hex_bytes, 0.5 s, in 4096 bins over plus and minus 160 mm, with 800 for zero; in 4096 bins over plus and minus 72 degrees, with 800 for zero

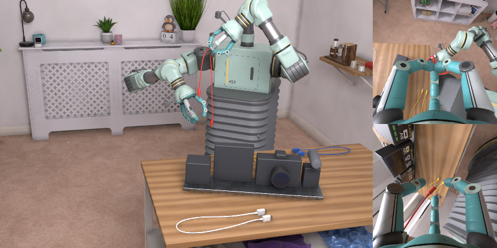R 61 671 1796, 51 77 -38, 25 28 93, 44, tips 0 -30 146, 26 15 147, -26 15 147. L 105 371 1757, -71 71 0, -50 -50 71, 0, tips 0 6 133, 7 -5 133, -7 -5 133. Base. Camera 854, 1 36 93, 100 -2 0

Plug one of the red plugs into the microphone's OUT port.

6048A19C170B862831C7E8007FF7FA7EE7F67FD8117F67FD7FF7FA7F2800800800E99800800800800800800800800800800800800
